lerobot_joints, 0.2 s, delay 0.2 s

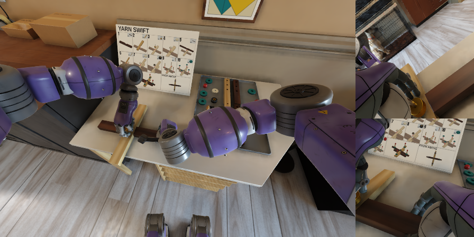R joints 105 16 -113 115 -164 77 -43, 436 90 23, 8 42 -91, 98 -18 0, 35, tips 15 23 124, 20 72 125, 4 73 125, -12 68 121. L joints 112 36 -102 79 103 -102 -149, 460 220 41, 0 0 -100, 97 -23 0, 38, tips 15 -20 124, 24 -72 125, 6 -73 125, -10 -40 63. Torso joints 329. Base. Head 2 54. Camera 186 2 499, 58 2 -81, 3 -100 0
{"right_j1.pos": 104.5, "right_j2.pos": 16.2, "right_j3.pos": -112.6, "right_j4.pos": 115.4, "right_j5.pos": -164.1, "right_j6.pos": 77.1, "right_j7.pos": -42.7, "right_grip.pos": 36, "right_thumb_x.pos": 14.8, "right_thumb_y.pos": 22.7, "right_thumb_z.pos": 124.0, "right_index_x.pos": 20.4, "right_index_y.pos": 72.1, "right_index_z.pos": 125.1, "right_middle_x.pos": 4.1, "right_middle_y.pos": 72.6, "right_middle_z.pos": 125.3, "right_ring_x.pos": -12.3, "right_ring_y.pos": 68.5, "right_ring_z.pos": 121.1, "left_j1.pos": 112.0, "left_j2.pos": 35.9, "left_j3.pos": -102.1, "left_j4.pos": 79.1, "left_j5.pos": 103.1, "left_j6.pos": -102.1, "left_j7.pos": -149.5, "left_grip.pos": 40, "left_thumb_x.pos": 14.9, "left_thumb_y.pos": -19.5, "left_thumb_z.pos": 124.3, "left_index_x.pos": 24.0, "left_index_y.pos": -72.5, "left_index_z.pos": 125.0, "left_middle_x.pos": 6.2, "left_middle_y.pos": -72.5, "left_middle_z.pos": 125.0, "left_ring_x.pos": -9.8, "left_ring_y.pos": -40.0, "left_ring_z.pos": 62.6, "t1.pos": 329.4, "forward.pos": 0.0, "left.pos": 0.0, "turn_left.pos": 0.0, "pan.pos": 1.9, "tilt.pos": 54.4}

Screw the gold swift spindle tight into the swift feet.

{"right_j1.pos": 104.5, "right_j2.pos": 16.1, "right_j3.pos": -112.6, "right_j4.pos": 115.3, "right_j5.pos": -164.1, "right_j6.pos": 77.2, "right_j7.pos": -42.6, "right_grip.pos": 21, "right_thumb_x.pos": 16.3, "right_thumb_y.pos": 43.8, "right_thumb_z.pos": 118.1, "right_index_x.pos": 20.1, "right_index_y.pos": 60.2, "right_index_z.pos": 122.3, "right_middle_x.pos": 4.7, "right_middle_y.pos": 65.6, "right_middle_z.pos": 123.3, "right_ring_x.pos": -11.9, "right_ring_y.pos": 66.4, "right_ring_z.pos": 120.5, "left_j1.pos": 107.1, "left_j2.pos": 46.1, "left_j3.pos": -94.4, "left_j4.pos": 78.7, "left_j5.pos": 116.1, "left_j6.pos": -88.1, "left_j7.pos": -117.6, "left_grip.pos": 39, "left_thumb_x.pos": 15.3, "left_thumb_y.pos": -20.6, "left_thumb_z.pos": 124.3, "left_index_x.pos": 24.0, "left_index_y.pos": -72.6, "left_index_z.pos": 125.0, "left_middle_x.pos": 6.1, "left_middle_y.pos": -72.3, "left_middle_z.pos": 125.0, "left_ring_x.pos": -10.0, "left_ring_y.pos": -39.8, "left_ring_z.pos": 65.9, "t1.pos": 329.5, "forward.pos": 0.1, "left.pos": 0.0, "turn_left.pos": 0.0, "pan.pos": 1.9, "tilt.pos": 54.4}
